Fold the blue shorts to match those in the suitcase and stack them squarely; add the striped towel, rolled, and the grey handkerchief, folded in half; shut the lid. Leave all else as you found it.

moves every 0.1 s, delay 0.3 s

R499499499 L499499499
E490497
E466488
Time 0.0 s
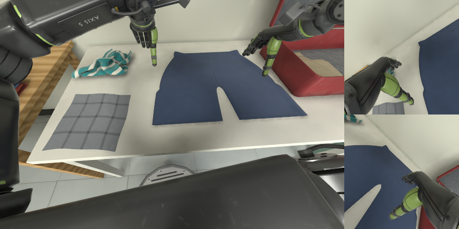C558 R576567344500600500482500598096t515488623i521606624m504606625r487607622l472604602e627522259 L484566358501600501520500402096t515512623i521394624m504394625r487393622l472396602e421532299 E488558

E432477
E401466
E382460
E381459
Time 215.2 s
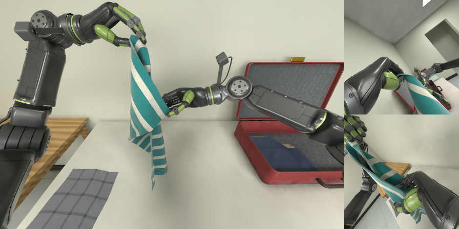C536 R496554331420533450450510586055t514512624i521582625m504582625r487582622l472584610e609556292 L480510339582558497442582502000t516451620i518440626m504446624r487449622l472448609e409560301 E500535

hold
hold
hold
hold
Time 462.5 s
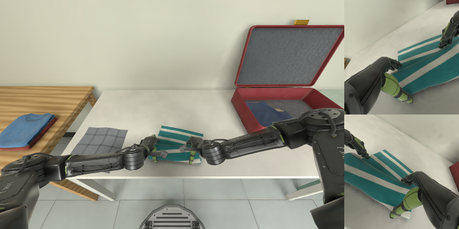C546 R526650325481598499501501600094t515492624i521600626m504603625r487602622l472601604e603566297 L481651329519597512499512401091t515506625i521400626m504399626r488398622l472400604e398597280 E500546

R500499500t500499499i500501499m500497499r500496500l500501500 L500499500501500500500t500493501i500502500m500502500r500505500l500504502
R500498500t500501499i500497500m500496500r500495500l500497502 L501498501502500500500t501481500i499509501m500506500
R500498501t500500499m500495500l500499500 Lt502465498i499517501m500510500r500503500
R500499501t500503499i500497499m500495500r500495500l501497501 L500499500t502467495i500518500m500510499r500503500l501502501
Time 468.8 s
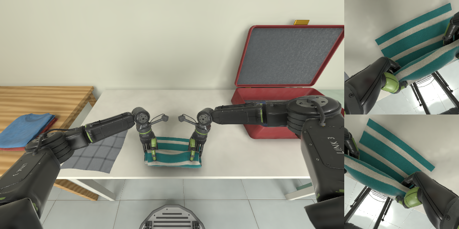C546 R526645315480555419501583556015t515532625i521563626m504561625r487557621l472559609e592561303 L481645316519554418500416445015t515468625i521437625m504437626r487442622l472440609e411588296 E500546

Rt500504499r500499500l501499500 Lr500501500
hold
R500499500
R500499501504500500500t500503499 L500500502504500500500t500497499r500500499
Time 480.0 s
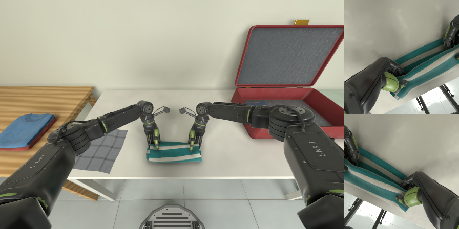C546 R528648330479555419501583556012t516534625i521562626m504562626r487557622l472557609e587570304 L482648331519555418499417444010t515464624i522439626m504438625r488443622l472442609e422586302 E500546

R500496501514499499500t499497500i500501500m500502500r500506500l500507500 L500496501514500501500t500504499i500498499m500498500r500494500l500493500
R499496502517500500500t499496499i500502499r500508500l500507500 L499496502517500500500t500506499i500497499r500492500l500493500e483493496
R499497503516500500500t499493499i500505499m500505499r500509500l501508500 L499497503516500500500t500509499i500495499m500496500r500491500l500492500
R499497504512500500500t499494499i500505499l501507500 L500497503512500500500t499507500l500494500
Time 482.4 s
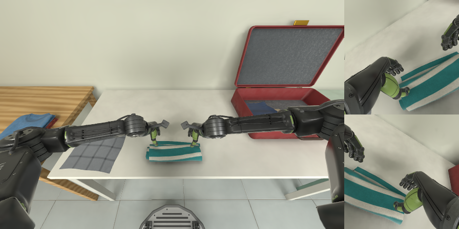C546 R527635334482598488501512599050t515514624i521580625m504580625r487580622l472582609e606557296 L482635336518598488500488401050t515486624i521420625m504420625r487420622l473417610e400580293 E500546

R498500486506500501500t500499500i500501500l500501500 L498500484506500499500t500502500i500498500m500498500r500498500l500498500
R497501482507500501500 L497503480507500500500
R497503483508500500500m500501500r500501500 L498504481507500500500t500503500i500498500m500498500r500498500l500499500
R497506485508500500500 L498506483508500500500
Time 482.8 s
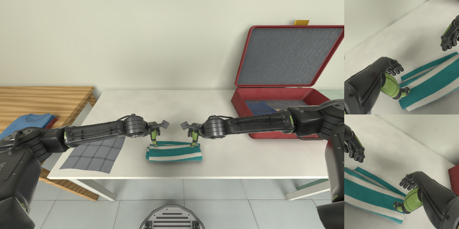C546 R527635333481598491501509600051t515514624i521580625m504580625r487580622l472582609e606557295 L482635334519598491499491400052t515486624i521420625m504419625r487419622l472417610e399581290 E500546

R498507487508500500500t500498500i500502500m500502500r500502500l500502500 L498507485508500500500t500503500i500497500m500497500r500497500l500497500
R499508488508500500500 L499508486508500500500
R500508489508500500500t500495500i500504500m500504500r500504500l501502500 L500508488508500500500t501504500i500495500m500496500r500495500l500496499
R500508491508500500500l501503500 L500509490508500500500
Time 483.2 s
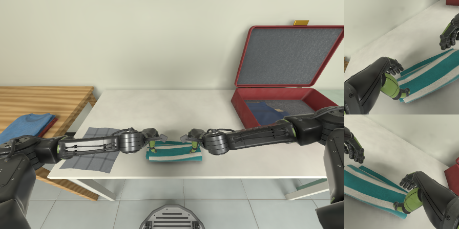C546 R526637327481598503501497600052t515513624i521580625m504581625r487581622l472584609e607564294 L481637327519598502499502400057t514489624i521418625m504417625r487417622l472415610e396585286 E500546

R500509493508500500500t500495500i500505500m500505500r500505500l500504500e497513500 L500509492507500500500t500505500i500496500m500496500r500496500l500497499e499508494
R500510494507500500500l500501500 L500509494507500499500i500497500m500497500r500497500l501499500
R500510495506500500500t500496500i500504500m500504500r500504500l500503499 L500510495506500499500t500504500i500497500m500496500r500497500l501499500
R500511497505500500500m500502500 L500511496505500500500m500498500l500498499
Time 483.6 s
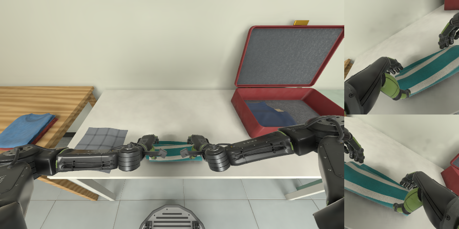C546 R525641324481597513500487599060t515509624i521584625m504584625r487585622l473587609e606569293 L481640323519597513499513401064t515493624i521413625m504413625r487412622l472411609e396589283 E500546

R500512497504500500500t500500501i500499500m500499500r500499500l500502499 L501512497504500500500t500499500i500501500m500501500r500501500l499500500
R500513499t500501500 L500514499
R500514500499500500500t500505500i500495500m500496500r500495500l500498500 L500514500499500500500t500495500i500504500m500504500r500504500l500502500
R500511501t501509500i499495501m500498500r500494500l499497499 L500510501498500500500t500490501i500505501m500502500r500507500l500504500
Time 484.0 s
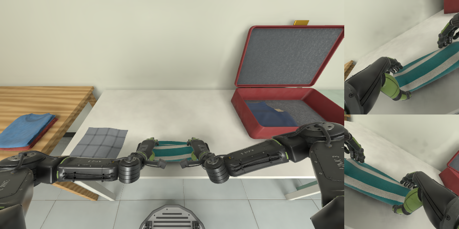C546 R525646322481595523500477597069t515505624i522589625m504589625r487589622l473590609e605576293 L481646322520595522499523403073t515497624i521410625m504409625r487409622l473409609e396594280 E500546

R500506502499501500500t500504500m500496500r500496500l499501499e497501502 L500506502t500496500i500504500m500504500r500504500l500502500
R500503501t500506500i500495500r500493500l499496499e498498503 L500503502t500491500i500505500r500506500l499502499
R500502501499500500500t501516498i500489499m500494500 L500501501t500498500m500504500l499497498
R500502501t502530494i500483498m500491499r500494500l500495500 L500501502t500492500i500505500r500506500l499502498
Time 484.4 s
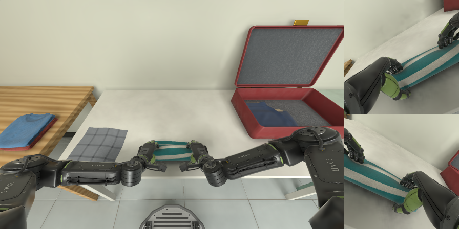C546 R525651323481595523500477597058t515511624i521584626m504586625r487585622l473584610e604579293 L481651322520596522499522402061t515490624i521414626m504413625r487414622l473416611e397596279 E500546

R501502502t503534490i499479496m500488498r500492500l500495500 L500501503t501479497i499512499m500507499r500506500l500504499
R501502502t501522493i499483496m500488498r500490500l500492500 L500501503500500500500t503466491i499519497m500510498r500505500l500505500
R501502502t500509497i500487497m500491499r500490500l500492500 L500501502t503468489i499520496m500512498r500507500l500506500
R501502501500500500500t499501501i500491499m500495500r500494500l500496500 L500501502501500500500t501483494m500511499r500509500l500508500
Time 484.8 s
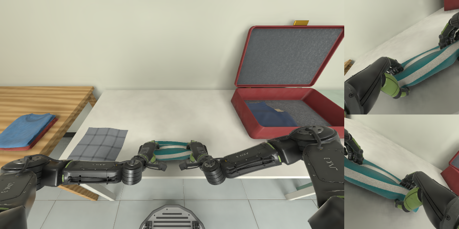C546 R525652324481595523500477597027t517533621i521573625m504578624r487580622l472580609e603578293 L481652324520596522499522403049t515483624i521419625m504418625r487419622l472418609e397596280 E500546

R501502501t498492503i500497500m500497500r500498500l500500499 L500501502t499498501i500510499m500507500r500509500l500507500
R501502501t497486504i500501501m500499501l500502500 L500501501501500500500t498503502i500508499r500507500l500506500
R501502502500500500500t497492503m500501501r500497500l500499500 L500501502t498504502i500507499r500506500l500504500e501499503
R501502502501500500500t498494501i500499500m500498501r500498500l500499500 L500502502501500500500t498503502i500505500m500503500l500503500e501499503
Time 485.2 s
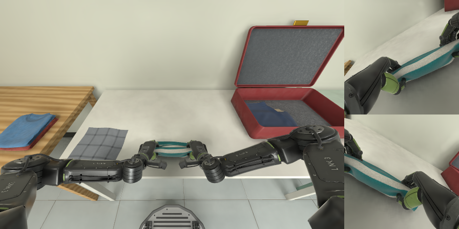C546 R525652325481595523500476597021t518535621i521570625m504572625r487572622l472572609e603578294 L481652325520595523499524403017t518460619i520429624m504427624r487427622l472427609e397596280 E500546

R501501502t499501500i500496500m500496501r500496500l500496500 L500501501t499499500i500505499m500503500r500504499
R501501502i500499500m500501501r500495500l500496500 L499501502501500501500t500488496i500509498m500505499l500502500
R501500503500500500500t501516496i500493498m500499499 L499501503502500501500t502477491i500515496m500508498r501504500
Rt502530491i500486496m500495498r500497500l500497500 L500500502t502474489i500517495m500508498
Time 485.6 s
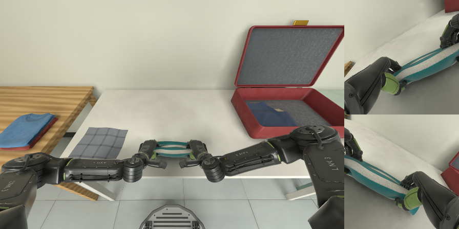C546 R525651326481595524500475597031t516523625i521570625m504570625r487570622l472571609e603578294 L481651327520595525499526403022t517468623i520432625m504430624r487432622l472432609e397595281 E500546

R501500502t503536485i499482494m501492497 L500500502501499500500t502475489i500517495m501508498l500501500
R501499502500501500500t502529487r500497500 L499499502t502475489m501509498r500503499l500502500
R501499502i499482495m500492498l500499500 L499498502501500500500t501475488i499519494m500510497r500504499l500503500
R501498501500500500500m500492498r500497500l500498500 L499498502502500500500t501474488
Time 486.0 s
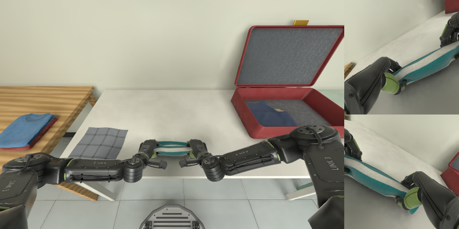C546 R525651327481595525500475597016t517536622i521566625m504568624r487567622l472567609e603578294 L481651327520594527499527404014t518463621i521434625m504433624r488434622l472433609e398595281 E500546

R501498501t502526488i500481494m500491498r500496500 L499498502m500510497r500504500l500502500
Rt502527487i500481493m501490497l501498500 Li499520494
R501499500i499480493r500496499l501498500 Lt501473487i499520493r500504499l500502500
Rt502528487 L500499500i499521493m501511496
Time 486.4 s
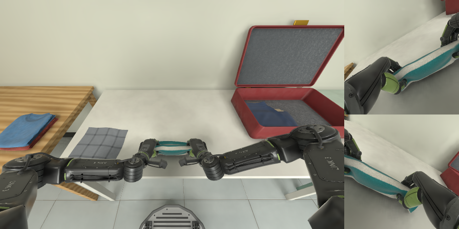C546 R525650328481595525500474597014t517537622i520566625m504567625r487565622l472565609e603577294 L481650328520594529499529404013t518462622i521434625m504434625r487436622l472436609e397595281 E500546

hold
Rr501496499l500499500
Lt502472487r501504499
R501499500 L500498499
R501493500m500490497 L499492500498500500500l500501500
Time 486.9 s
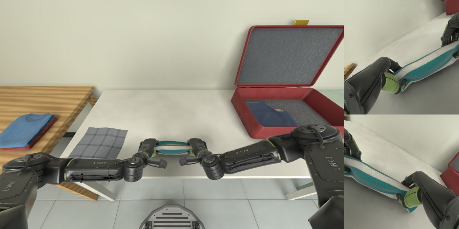C546 R525650328481595525500474597013t517538622i520566625m504566625r487564622l473563609e603577293 L481650329520594529499529404013t518462622i520435626m504435625r487437622l472439609e397595281 E500546

R501485501e502489502 L498485501497500500500i500522492m500511496
R502482502499501500500t502528486i500479493 L499481501497500500500
R501481502l500499500 L499481502497500501500
R501482503 L499481504t501471486
R501483505 L499483505r500504499
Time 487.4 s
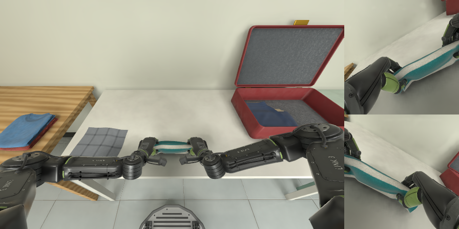C546 R525646329481595525500475597013t517538622i520566625m504566625r487563622l473562609e604573294 L481646329520595526499526404012t518462622i522435626m504435625r488438622l472439609e396592282 E500546

R500482506m501490496r500496499 L499483506l500501500e499489506
R500482506i500479493 L499482507m500511496
R500482506501500500500t502529486e502486502 L499482507
R501483505 L500483505501500500500
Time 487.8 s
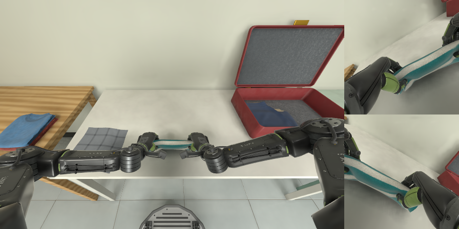C546 R526639331481595524501476597013t517538622i520566625m504566625r487563622l473561609e606569294 L481638331519595523499524403012t519462622i522435626m504435625r487439622l472440609e396588284 E500546

R500482505501500500500m500489496 L500482504502500500500i498522492m501511496
R500481505502500500500i500478492l500499500 L499481505
R501483504 L499483505501499500500
R501483504501500500500 L500483505501499500500
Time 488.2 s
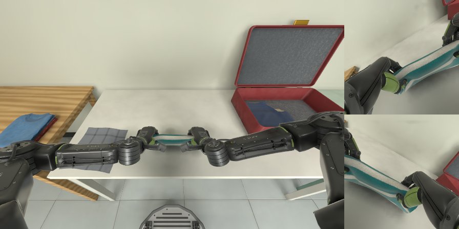C546 R526633333481595525501475597013t517538622i521566626m504566625r487562622l473561609e606565294 L481632333519595524499524403012t519462623i522435626m503435625r487439622l472440609e396586286 E500546

R500483504501500500500t502530485e501488500 L500482504502500500500e500490505
R500483504502500500500e499488501 L500484503
R500489502 L499489502
hold
